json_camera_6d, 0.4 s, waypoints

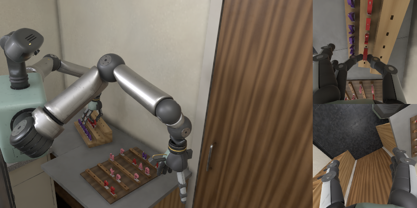R 60 279 1021, -5 89 45, -40 -44 81, 126, tips 0 -75 145, 23 74 147, 0 74 147, -23 74 147. L -413 107 1959, -12 90 42, 85 -13 51, 5, tips 0 12 145, 23 -78 145, 0 -10 146, -23 -78 145. Base. Camera 2006, 5 -89 -45
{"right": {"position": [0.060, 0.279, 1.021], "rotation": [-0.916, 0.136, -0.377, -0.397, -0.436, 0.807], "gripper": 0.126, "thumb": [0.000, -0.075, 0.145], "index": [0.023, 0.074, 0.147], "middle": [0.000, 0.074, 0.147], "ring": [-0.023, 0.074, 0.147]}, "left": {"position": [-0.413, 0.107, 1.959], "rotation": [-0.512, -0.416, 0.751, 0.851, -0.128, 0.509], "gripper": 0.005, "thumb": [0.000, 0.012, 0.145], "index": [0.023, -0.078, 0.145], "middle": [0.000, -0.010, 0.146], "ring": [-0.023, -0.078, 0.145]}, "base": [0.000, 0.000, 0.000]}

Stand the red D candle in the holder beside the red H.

{"right": {"position": [0.060, 0.279, 1.021], "rotation": [-0.916, 0.136, -0.377, -0.397, -0.437, 0.807], "gripper": 0.126, "thumb": [0.000, -0.075, 0.145], "index": [0.023, 0.074, 0.147], "middle": [0.000, 0.074, 0.147], "ring": [-0.023, 0.074, 0.147]}, "left": {"position": [-0.414, 0.111, 1.961], "rotation": [-0.512, -0.418, 0.751, 0.851, -0.129, 0.509], "gripper": 0.000, "thumb": [0.000, 0.004, 0.141], "index": [0.023, -0.077, 0.145], "middle": [0.000, 0.003, 0.140], "ring": [-0.023, -0.078, 0.145]}, "base": [0.000, 0.000, 0.000]}
